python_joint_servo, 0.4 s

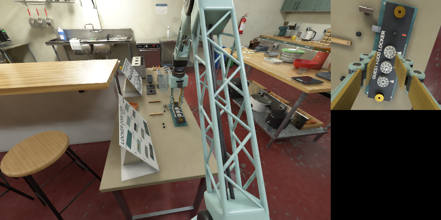R joints 26 40 94 1 45 -8, 770 -363 95, 1 0 -100, -31 -95 -1, 43. Torso joints 34. Base. Head -31 36. Camera 56 164 680, 69 -41 -59, -51 -86 0
arm.servo_j([0.458, 0.701, 1.643, 0.009, 0.791, -0.147])
arm.gripper.move(0.043)
torso.move(0.034)
base.move(0.000, 0.000, 0.000)
head.move(-0.538, 0.628)

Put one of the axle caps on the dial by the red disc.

arm.servo_j([0.381, 0.606, 1.835, -0.002, 0.697, -0.030])
arm.gripper.move(0.026)
